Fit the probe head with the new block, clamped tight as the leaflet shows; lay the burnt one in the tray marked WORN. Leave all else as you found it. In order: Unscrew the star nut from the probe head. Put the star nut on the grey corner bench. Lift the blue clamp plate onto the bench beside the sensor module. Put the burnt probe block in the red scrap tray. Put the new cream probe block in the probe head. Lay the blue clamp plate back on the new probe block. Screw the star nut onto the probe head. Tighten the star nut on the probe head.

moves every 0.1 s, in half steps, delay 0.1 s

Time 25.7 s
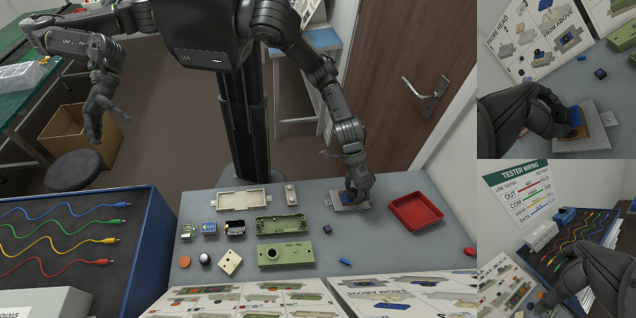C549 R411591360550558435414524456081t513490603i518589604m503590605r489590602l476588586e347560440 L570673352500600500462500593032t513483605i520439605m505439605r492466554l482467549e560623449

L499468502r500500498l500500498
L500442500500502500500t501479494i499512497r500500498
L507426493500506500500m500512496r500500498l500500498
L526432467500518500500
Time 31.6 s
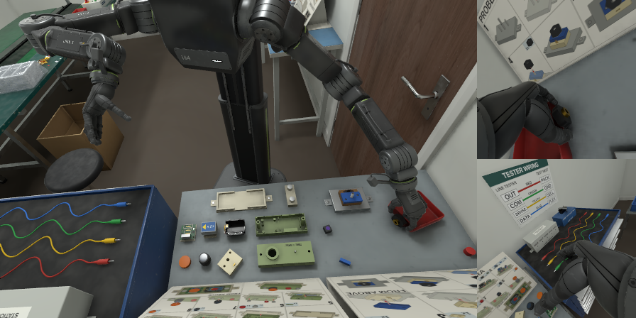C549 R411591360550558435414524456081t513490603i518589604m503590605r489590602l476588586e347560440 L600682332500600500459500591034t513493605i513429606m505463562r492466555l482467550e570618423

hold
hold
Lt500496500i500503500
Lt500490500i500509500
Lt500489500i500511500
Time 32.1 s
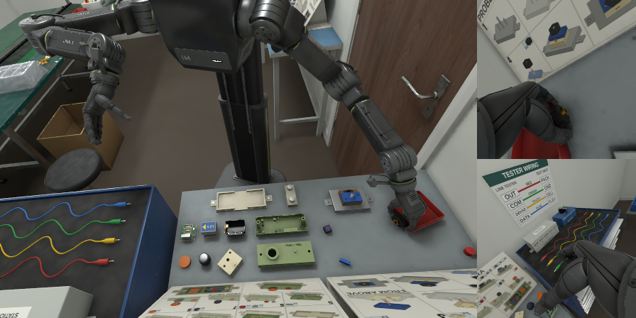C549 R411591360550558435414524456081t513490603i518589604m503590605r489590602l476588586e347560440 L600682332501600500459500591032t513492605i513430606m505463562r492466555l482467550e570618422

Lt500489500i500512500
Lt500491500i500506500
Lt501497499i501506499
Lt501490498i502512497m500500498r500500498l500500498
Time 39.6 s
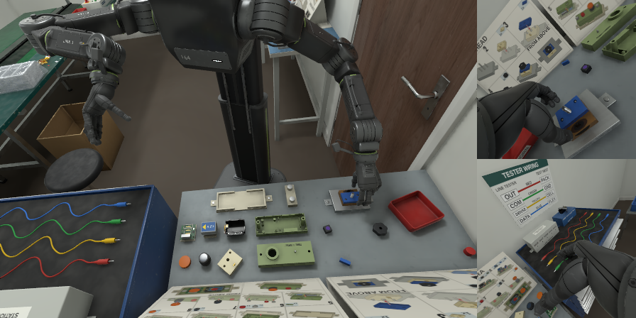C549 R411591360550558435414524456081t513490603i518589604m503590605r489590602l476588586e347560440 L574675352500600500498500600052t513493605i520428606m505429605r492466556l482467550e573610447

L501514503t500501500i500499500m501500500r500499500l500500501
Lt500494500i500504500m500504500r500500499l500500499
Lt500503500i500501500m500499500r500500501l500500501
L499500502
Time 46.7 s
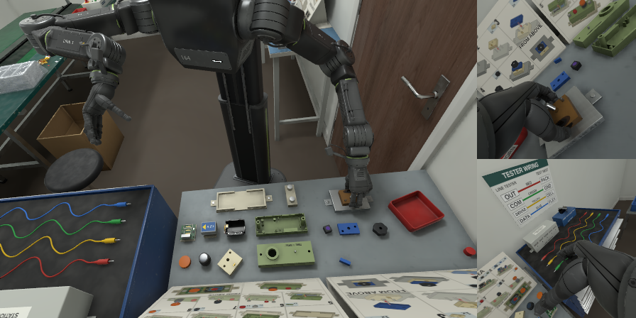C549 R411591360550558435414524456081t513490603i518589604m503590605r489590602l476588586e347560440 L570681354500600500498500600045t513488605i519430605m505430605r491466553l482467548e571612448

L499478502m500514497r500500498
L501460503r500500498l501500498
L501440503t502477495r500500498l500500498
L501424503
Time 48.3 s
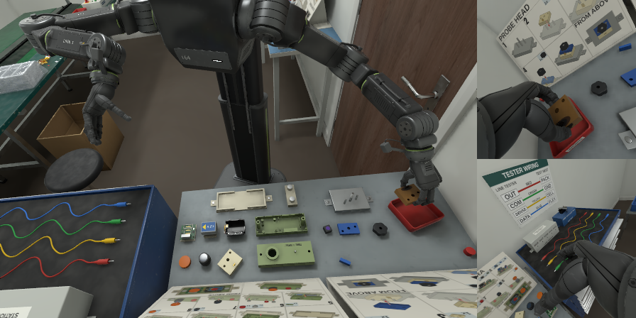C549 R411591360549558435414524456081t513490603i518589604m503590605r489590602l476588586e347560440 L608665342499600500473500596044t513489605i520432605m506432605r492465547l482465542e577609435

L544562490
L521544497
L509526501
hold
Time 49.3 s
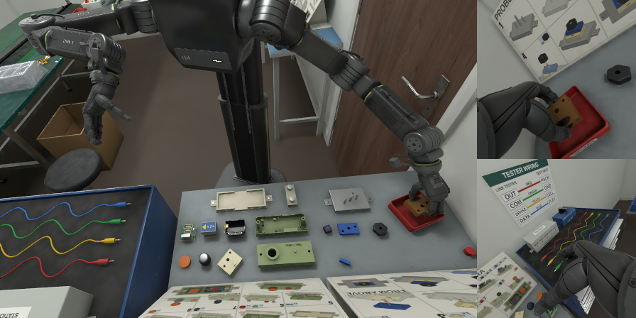C549 R411591360549558435414524456081t513490603i518589604m503590605r489590602l476588586e347560440 L615675340500600500467500595044t513489605i520432605m506432605r492465547l482465542e576612426

L499538502
L498548503
L498542503
hold
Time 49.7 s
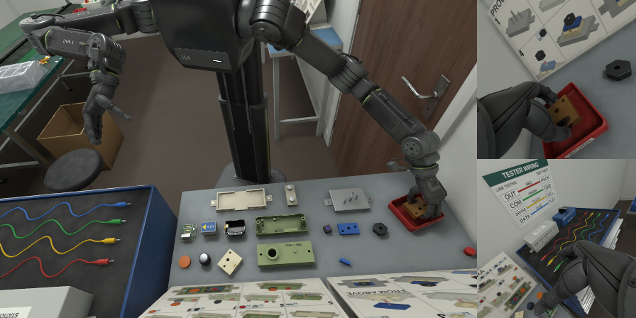C549 R411591360549558435414524456081t513490603i518589604m503590605r489590602l476588586e347560440 L615680340500600499467501594044t513489605i520432605m506432605r492465547l482465542e574614424

hold
hold
hold
hold
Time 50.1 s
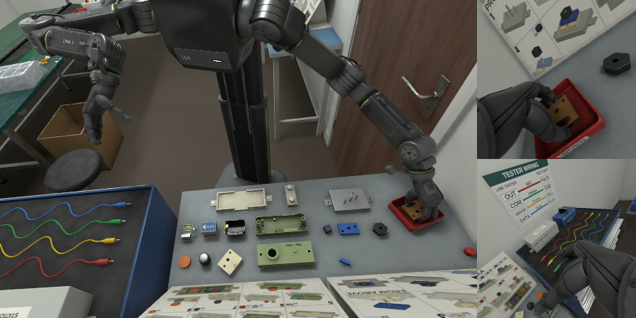C549 R411591360549558435414524456081t513490603i518589604m503590605r489590602l476588586e347560440 L615684340500600499467501594044t513489605i520432605m506432605r492465547l482465542e573615423

L499500502t501488499i499506500m500507499
Lt501500500i500501500m500501500
L499500502t500501500i500499500m500499500
Lt500501500i500498500m500498500
Lt500501500i500498500m500497500
L499496502t500502500i500497500m500497500
L499484502t500502500m500496500
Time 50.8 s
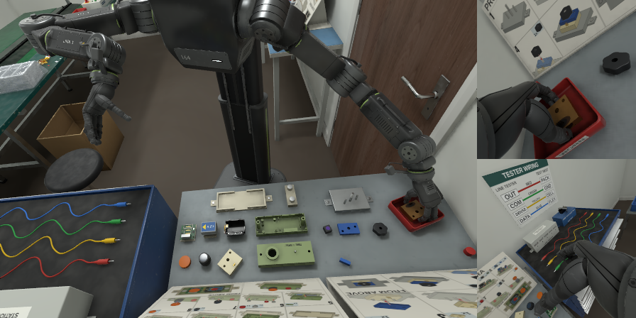C549 R411591360550558435414524456081t513490603i518589604m503590605r489590602l476588586e347560440 L615684340500600499466501594049t513492605i520429606m506430605r492465547l482465542e573615423

L499466502i500499500
L494440501500502500500i500501500m500497500
L484422499501508498500i500501500
L461422494502520497500t500501500m500501500r500500503l500501503
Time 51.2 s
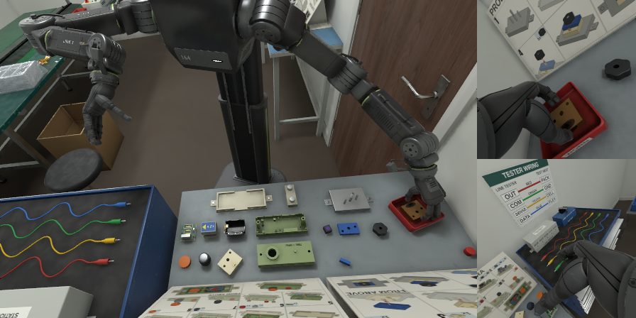C549 R411591360550558435414524456081t513490603i518589604m503590605r489590602l476588586e347560440 L615679340500600499467501594053t513493605i520428606m506426605r492465547l482465542e574614424

L435434490501534494500m500502500r500501503
L415452485503544492500t500500499r500501506l501502505
L405466483501548491500t500499500l500501502
L401474481501550491500r500501504
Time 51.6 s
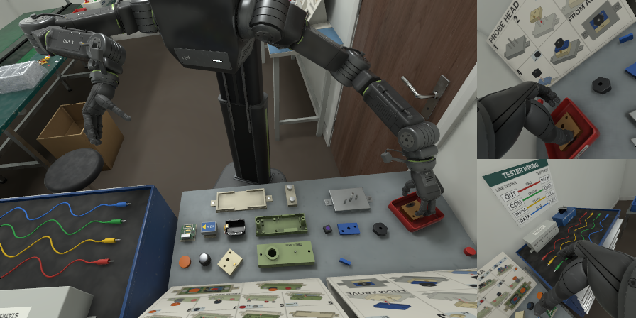C549 R411591360549558435414524456081t513490603i518589604m503590605r489590602l476588586e347560440 L606669338504600500483501599053t513494604i520428606m506428605r492466552l482467546e577610429

L401480481500550493500l500500501
L400482482500552493500r500500502
L400486482500552493500
L400488482498552492500l500500501
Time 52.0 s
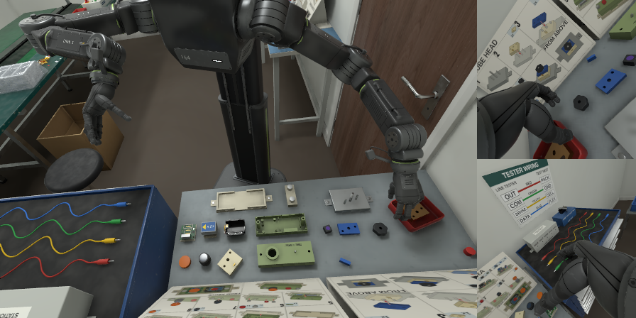C549 R411591360549558435414524456081t513490603i518589604m503590605r489590602l476588586e347560440 L591666335509600499510500600052t513493605i520428606m506428605r492466555l482467548e578609430

L400490482498552492500l500500501
L400490482498552492500l500500501
L401492481496552491500l500500501
L400492482495552492500l501500502
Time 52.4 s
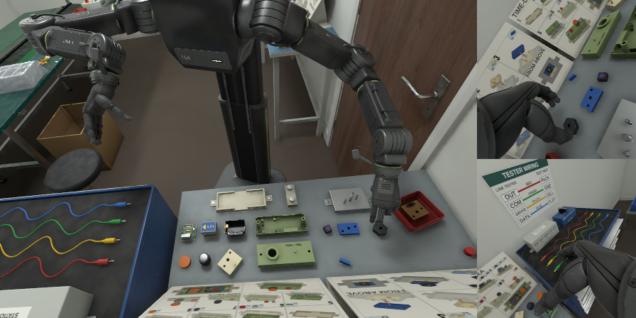C549 R411591360549558435414524456081t513490603i518589604m503590605r489590602l476588586e347560440 L576664331513599495536500593052t513493605i520428606m506428605r492466555l482467549e579607428

L400494482495550492500l501500501
L402494483494550494500
L403496482494550494500
L403496482494552494500
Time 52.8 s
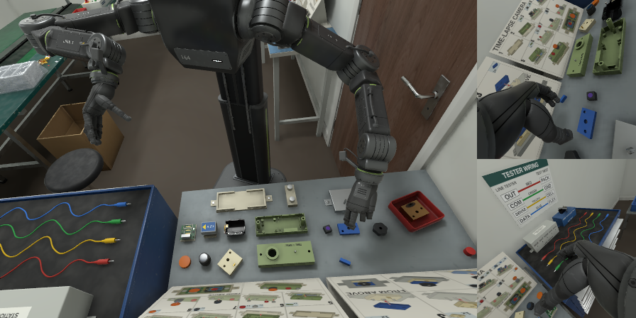C549 R411591360549558435414524456081t513490603i518589604m503590605r489590602l476588586e347560440 L561663328516598489560500580052t513493605i520428606m506428605r492466555l482467550e580606423

L403496482493552493500
L402498483492552495500
L402498483492550495500
L405498483492550497500
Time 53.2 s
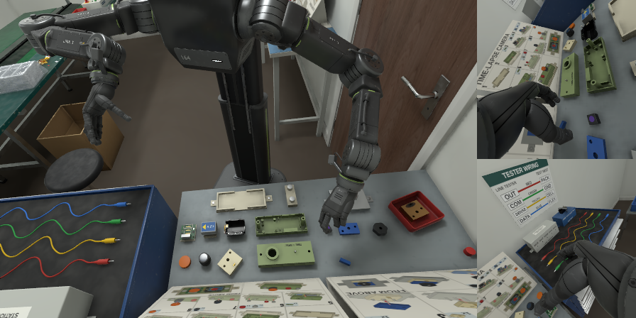C549 R411591360549558435414524456081t513490603i518589604m503590605r489590602l476588586e347560440 L546663325515597481579499561052t513493605i520428606m506428605r492466555l482467550e580605416

L405500483492550497500
L405500483492552497500
L405502483490552496500
L405502483489552498500
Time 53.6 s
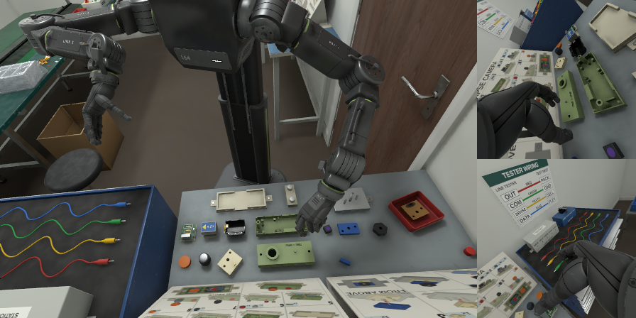C549 R411591360549558435414524456081t513490603i518589604m503590605r489590602l476588586e347560440 L531664322511596474593499538052t513493605i520428606m506428605r492466555l482467550e578606407

L406502481489552498500
L406504481491550499500
L404504480490550501500
L403506482490550501500
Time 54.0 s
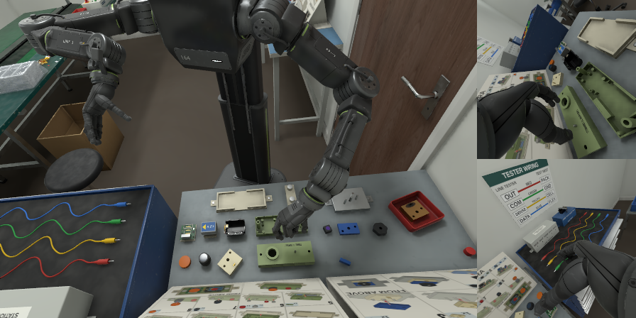C549 R411591360549558435414524456081t513490603i518589604m503590605r489590602l476588586e347560440 L516665318505594467599499512052t513493605i520428606m506428605r492466555l482467550e572609399

L405506483490552501500
L405506483490552501500
L405508483489552503500
L406510481491550504500
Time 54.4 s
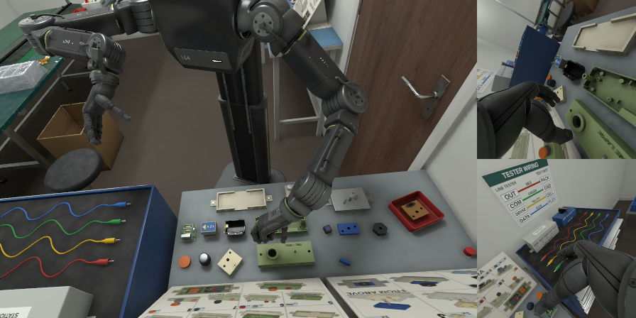C549 R411591360549558435414524456081t513490603i518589604m503590605r489590602l476588586e347560440 L501666315495593463599499484052t513493605i520428606m506428605r492466555l482467550e563614391

L406514481491550504500
L406518481491550504500
L406520481491550504500
L411526484492548505500
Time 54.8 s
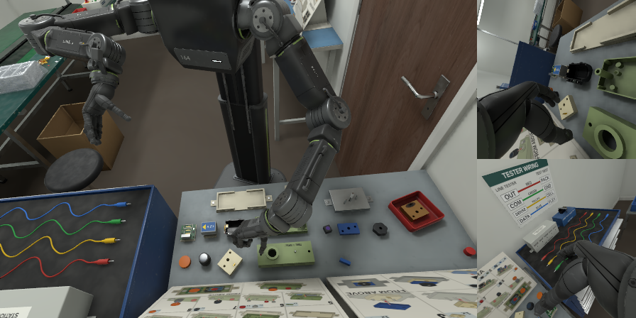C549 R411591360549558435414524456081t513490603i518589604m503590605r489590602l476588586e347560440 L486669312483591461591499458052t513493605i520428606m506428605r492466555l482467550e550618382

L420530485492544505500
L438534490493534503500
L457532494496522502500
L476524497497512501500
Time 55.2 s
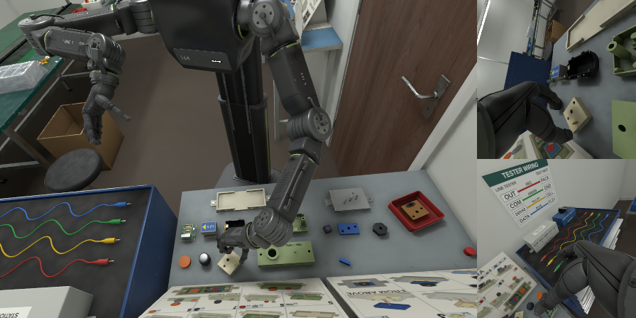C549 R410591360549558435414524456081t513490603i518589604m503590605r489590602l476588586e347559440 L474674309472589463579500439052t513493605i520428606m506428605r492466555l482467550e536619375

hold
hold
hold
hold
hold
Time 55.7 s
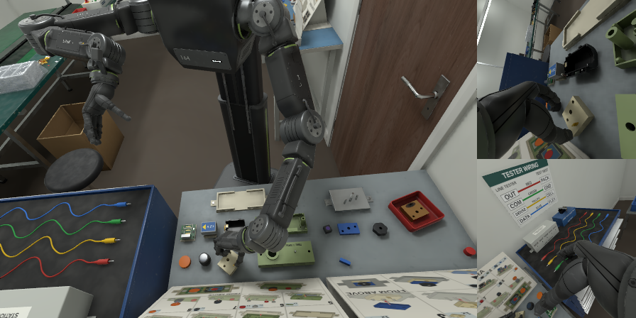C549 R411591360550558435414524456081t513490603i518589604m503590605r489590602l476588586e347559440 L472676309471588463577499436052t513493605i520428606m506428605r492466555l482467550e531618373

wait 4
L502516501t500505500i500495500m500495500
L503532499499500502500
L501546498
L502546501
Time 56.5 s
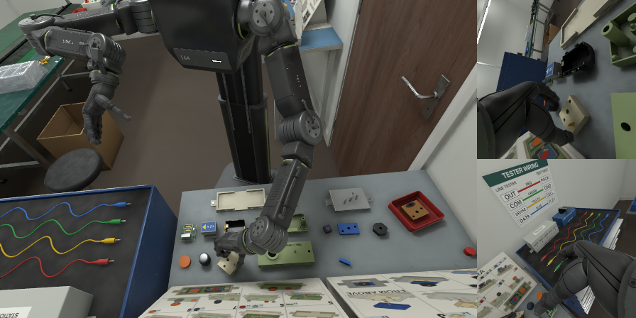C549 R411591360550558435414524456081t513490603i518589604m503590605r489590602l476588586e347560440 L472680308470588463577500436061t513497605i520424606m506423605r492466555l482467550e528619373

L501534503
L501518503500500500500
hold
hold
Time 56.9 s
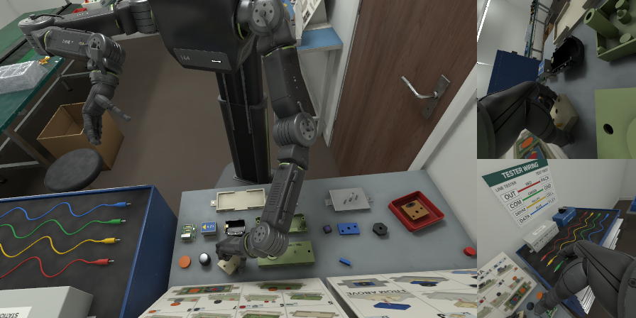C549 R411591360550558435414524456081t513490603i518589604m503590605r489590602l476588586e347560440 L472684308470588463577500436061t513498605i520424606m506423605r492466555l482467550e526619372

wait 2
Lt500498500i500501500m500503500
Lt500492500i500507500m500508500
Lt500489500i500511500m500512500
Lt500490500i500511500m500507500
Lt500497500i500504500m499500500
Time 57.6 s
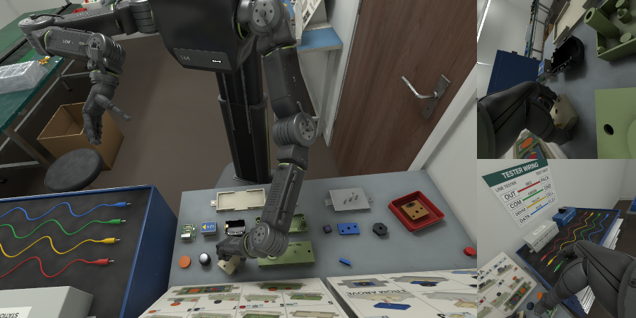C549 R411591360550558435414524456081t513490603i518589604m503590605r489590602l476588586e347560440 L472685308470588464577500436050t513492605i520429606m506430605r492466555l482467550e525619372

Lt500497499i500500499m499502499
Lt500488498i500504499m500507498r500500498l500500499
Lt501479496i499509499m500512497l500500498
L501496503t501478496i499511499r500500497
L502482504t501477496i499513499m500514497l500500498
L507466504500496500500r500500498l501500498
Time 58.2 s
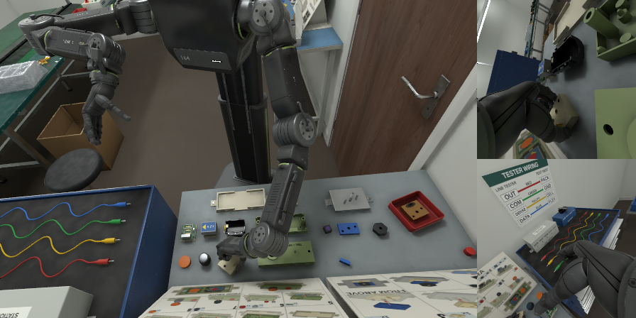C549 R411591360550558435414524456081t513490603i518589604m503590605r489590602l476588586e347560440 L472685308470588464577500436045t513489604i519431605m505432605r492466553l482467548e526619372

L521444511500486500500r500500498
L538428519500474500500i499511499r500500498l500500498
L556426531500462500500
L567430537500454500500r500500498l500500498
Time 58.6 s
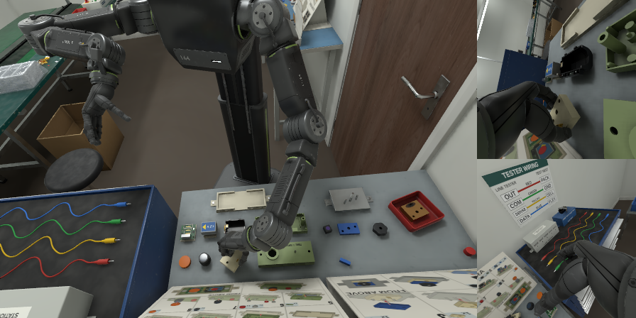C549 R410591360550558435414524456081t513490603i518589604m503590605r489590602l476588586e347560440 L476677309474588461582499443044t513490604i520432605m506433605r492466551l482467546e533620375

L573442541499450502500
L573452541501448503500r500500498l500499498
L575460542501448503500
L575466542502448501500
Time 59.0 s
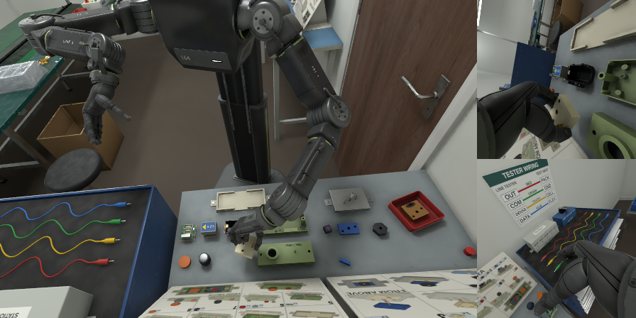C549 R411591360550558435414524456081t513490603i518589604m503590605r489590602l476588586e347560440 L487668315485588455594499467044t513490604i520432605m506433605r492466549l482466544e551619386

L575472542500448500500r499499499l500499499
L574476539500448500500
L574478539499448502500
L574480539499448502500
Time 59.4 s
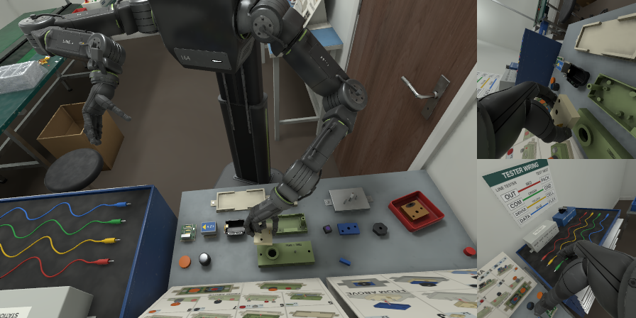C549 R411591360550558435414524456081t513490603i518589604m503590605r489590602l476588586e347560440 L499664321498588453600500494044t513490604i520432605m506433605r491465548l482465543e565615396

L574482539500448500500r500499499
L575484538498448499500
L575486538498446499500
L575488538498446499500
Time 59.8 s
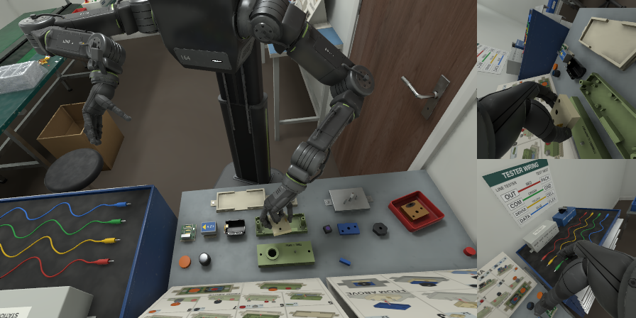C549 R411591360550558435414524456081t513490603i518589604m503590605r489590602l476588586e347560440 L513661327512588454597501525044t513490604i520432605m506433605r491464547l482465543e573613411

L575490538501446498500
L578492537501446498500
L580494538501446498500
L580496538501444498500
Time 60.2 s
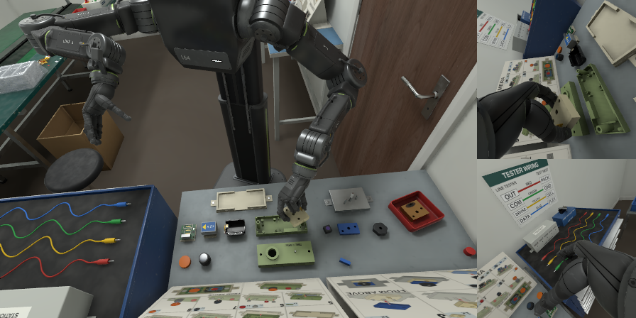C549 R411591360550558435414524456081t513490603i518589604m503590605r489590602l476588586e347560440 L523660332522588459588501548044t513490604i520432605m506433605r491464547l482465543e573615422

L580498538499446497500
L578500537499446497500
L578502537499446497500
L578502537501444498500
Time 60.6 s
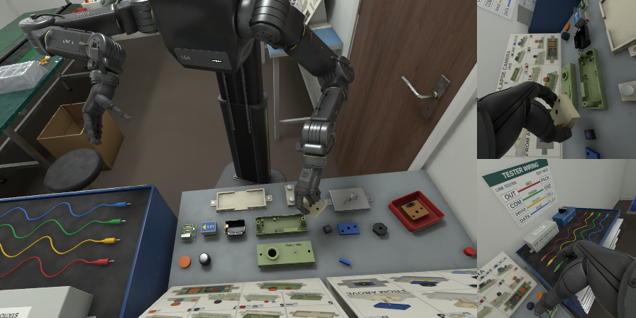C549 R411591360550558435414524456081t513490603i518589604m503590605r489590602l476588586e347560440 L536659338533588466570501571044t513490604i519432605m506433605r491464547l482465543e569619435

L578504537500444500500
L578506537500446500500
L577508539501446498500
L577510539501446498500e442530537
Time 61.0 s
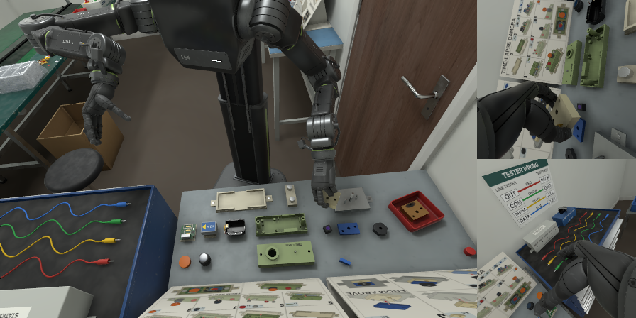C549 R411591360550558435414524456081t513490603i518589604m503590605r489590602l476588586e347560440 L548660343541588477547501588044t513490604i519432605m506433605r491464547l482465543e562623444

L577514539501446498500
L577518536501446498500
L573522534501448498500
L567528532503452499500e466516509
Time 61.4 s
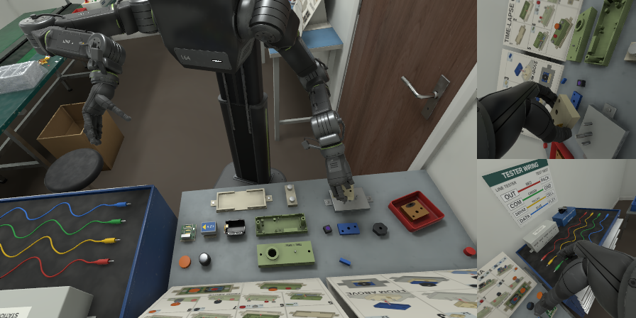C549 R411591360550558435414524456081t513490603i518589604m503590605r489590602l476588586e347560440 L561661349546588490520501598044t513490604i519432605m506433605r491464547l482465543e554627450

L552532526502462501500e487506506
L538532519500474500500e496502502
L523524512500484500500
hold
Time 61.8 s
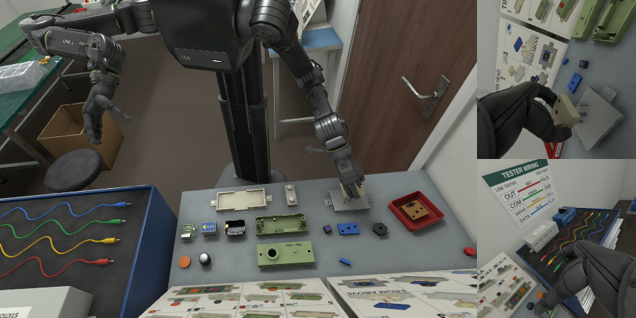C549 R411591360550558435414524456081t513490603i518589604m503590605r489590602l476588586e347560440 L569666353547588499501501600044t513490604i519432605m506433605r491464547l482465543e550628451

hold
hold
L499500502
Lm499512498r500499500
hold
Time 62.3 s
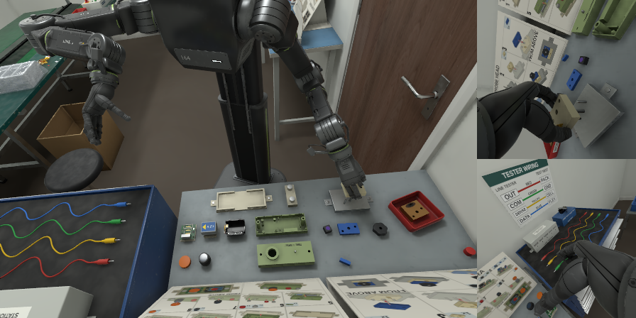C549 R411591360550558435414524456081t513490603i518589604m503590605r489590602l476588586e347560440 L570667354547588501498500600044t513490604i519432605m506433605r491464547l482465543e550629451

hold
L499500502
L499502502501502503500
L499506502
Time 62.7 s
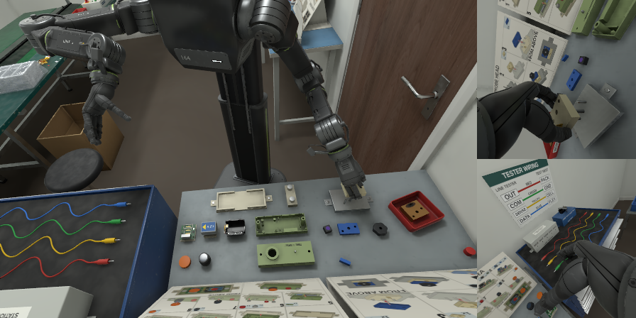C549 R411591360550558435414524456081t513490603i518589604m503590605r489590602l476588586e347560440 L570667353547588501498500600044t513490604i519432605m505432606r492464547l482465543e550629451

L501508503
L502510501
L501512503
L501514503
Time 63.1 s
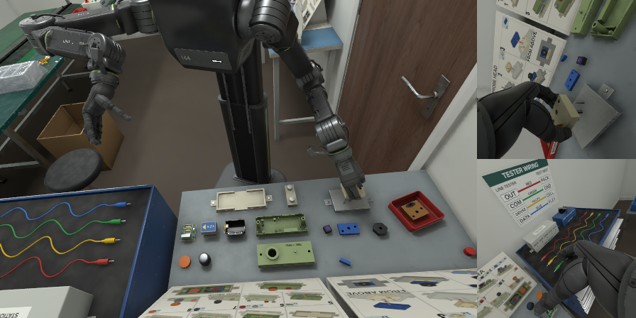C549 R411591360550558435414524456081t513490603i518589604m503590605r489590602l476588586e347560440 L570669353546589500499500600044t513490604i519432605m505432606r492464547l482465543e550628451

L499516502
L499516502
L499516502
L501514503
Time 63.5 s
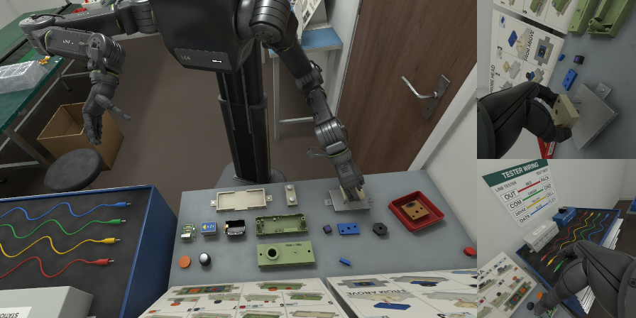C549 R411591360550558435414524456081t513490603i518589604m503590605r489590602l476588586e347560440 L570671353546589500499500600044t513490604i519432605m505432606r492464547l482465543e549629451

L501514503
L502514501
L500514500
L499514502
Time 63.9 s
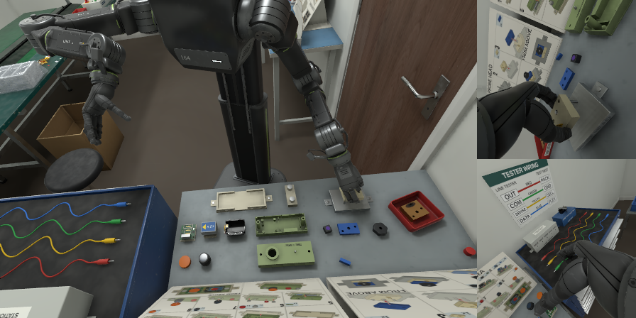C549 R411591360550558435414524456081t513490603i518589604m503590605r489590602l476588586e347560440 L570674353546589500499500600044t513490604i519432605m505432606r492464547l482465543e549629451

L499514502
L501514503
L501516503
L501516503e506496499
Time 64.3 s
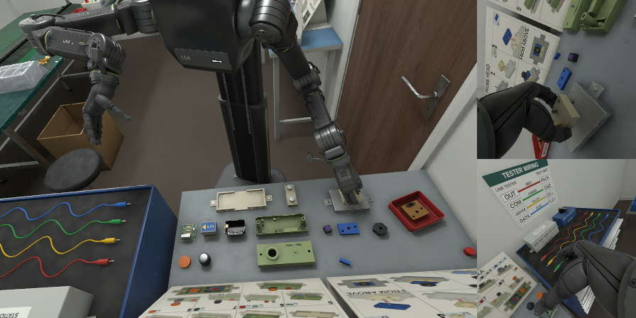C549 R411591360550558435414524456081t513490603i518589604m503590605r489590602l476588586e347560440 L570676353546589500499500600044t513490604i519432605m505432606r492464547l482465543e548630451

L501516503e508494498
L499514502e508496498
L501514503
L501514503
